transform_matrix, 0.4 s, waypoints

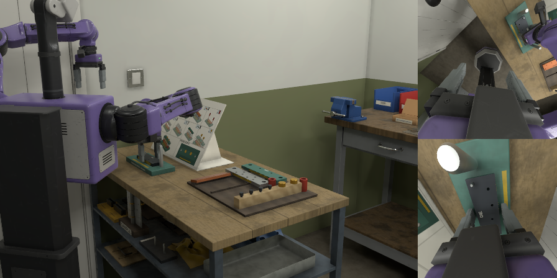R 564 -105 41, -1 1 -100, -73 68 2, 62. L 461 90 361, 0 0 -100, 0 -100 0, 94. Base. Camera -1211 -800 621, 94 23 -26, 23 -97 -1
right matrix: -0.681 -0.732 -0.014 0.564 -0.733 0.681 0.011 -0.105 0.002 0.018 -1.000 0.041; gripper: 0.062
left matrix: 1.000 0.000 0.000 0.461 0.000 -1.000 0.000 0.090 0.000 0.000 -1.000 0.361; gripper: 0.094
base: 0.000 0.000 0.000

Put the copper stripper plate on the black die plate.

right matrix: -0.681 -0.733 -0.012 0.564 -0.733 0.681 0.006 -0.105 0.004 0.012 -1.000 0.052
left matrix: 1.000 0.001 0.000 0.461 0.001 -1.000 0.000 0.090 0.000 0.000 -1.000 0.361
